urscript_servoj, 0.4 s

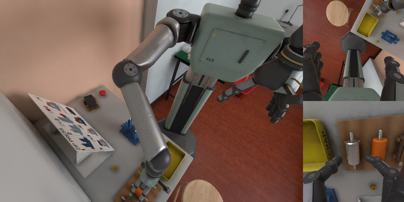R joints 81 22 -113 72 -62 0 166, 574 -157 805, -1 1 -100, 92 -40 -1, 45, tips 0 -33 145, 23 102 129, 0 30 147, -23 102 129. L joints 138 19 -97 108 -84 45 -91, 409 40 1276, 0 0 -100, 0 -100 0, 126, tips 0 76 145, 23 -74 147, 0 -74 147, -23 -74 147. Torso joints 801. Base. Camera 746 -195 1560, -65 -9 -75, -28 95 13
servoj([1.4054, 0.3771, -1.9710, 1.2600, -1.0819, -0.0046, 2.8895]) # right
rq_move(165) # right
set_thumb([0.000, -0.033, 0.145]) # right
set_index([0.023, 0.102, 0.129]) # right
set_middle([0.000, 0.030, 0.147]) # right
set_ring([-0.023, 0.102, 0.129]) # right
servoj([2.4001, 0.3264, -1.6924, 1.8925, -1.4640, 0.7898, -1.5812]) # left
rq_move(0) # left
set_thumb([0.000, 0.076, 0.145]) # left
set_index([0.023, -0.074, 0.147]) # left
set_middle([0.000, -0.074, 0.147]) # left
set_ring([-0.023, -0.074, 0.147]) # left
set_torso([0.801])
set_base([0.000, 0.000, 0.0000])

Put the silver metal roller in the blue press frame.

servoj([1.3043, 0.3655, -1.8904, 1.1789, -1.0906, -0.0809, 2.8121]) # right
rq_move(201) # right
set_thumb([0.000, -0.027, 0.144]) # right
set_index([0.023, 0.101, 0.130]) # right
set_middle([0.000, 0.021, 0.145]) # right
set_ring([-0.023, 0.101, 0.130]) # right
servoj([2.3982, 0.3273, -1.6918, 1.8958, -1.4624, 0.7877, -1.5779]) # left
set_torso([0.803])
set_base([0.000, 0.000, 0.0003])
